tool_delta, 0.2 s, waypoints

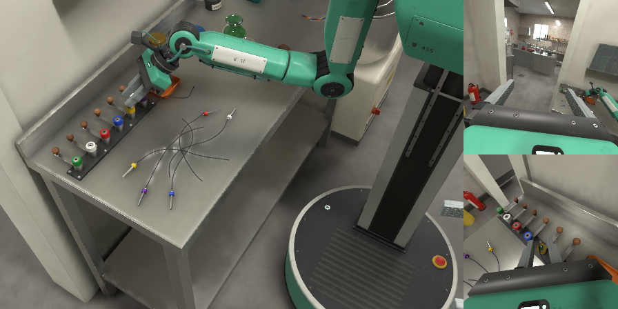R -256 858 863, -70 67 -25, -33 1 95, 27. L 249 477 239, -98 7 18, 18 2 98, 110. Camera 1782, 0 78 62, 100 0 0

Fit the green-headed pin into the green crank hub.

R493499508 L500500500500500500500
